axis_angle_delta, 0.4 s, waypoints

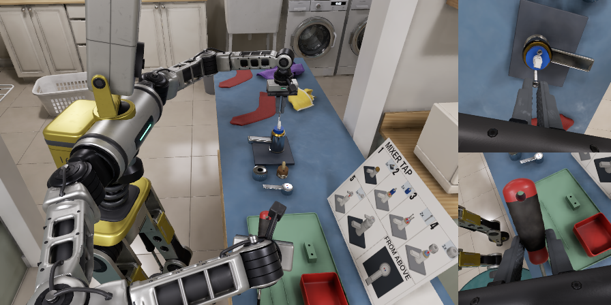R 448 -211 273, 0 71 -71, 100 0 1, 29. L 444 498 195, 1 0 -100, -98 -22 -1, 8. Base. Camera 456 -670 882, -14 77 -62, 98 18 0

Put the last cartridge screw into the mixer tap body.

right position: 0.0 0.0 0.0; gripper: 1.9
left position: 0.0 0.1 -0.9; rotation: 0.83 -0.54 -0.14 0.1; gripper: 0.0
base: 0.0 0.0 0.0
